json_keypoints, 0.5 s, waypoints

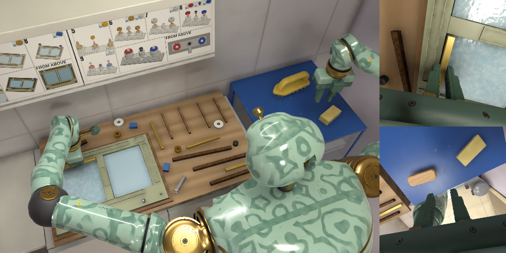R 400 -366 1060, 0 0 -100, -25 -97 0, 28. L 549 457 893, 8 4 -100, -100 0 -8, 11. Base. Camera -158 325 1938, 55 -21 -81, -35 -94 1
{"right": {"points": [399.3, -366.2, 1179.5, 405.6, -342.9, 1059.5, 393.5, -389.7, 1059.5]}, "left": {"points": [539.3, 452.1, 1012.5, 533.5, 457.2, 891.7, 564.2, 457.2, 894.2]}, "base": [0.0, 0.0, 0.000]}

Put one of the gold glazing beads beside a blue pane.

{"right": {"points": [399.1, -366.2, 1179.0, 405.4, -342.9, 1059.0, 393.4, -389.7, 1059.0]}, "left": {"points": [540.7, 457.2, 1009.9, 537.6, 456.6, 889.3, 562.6, 456.7, 891.2]}, "base": [-0.1, 0.2, 0.000]}
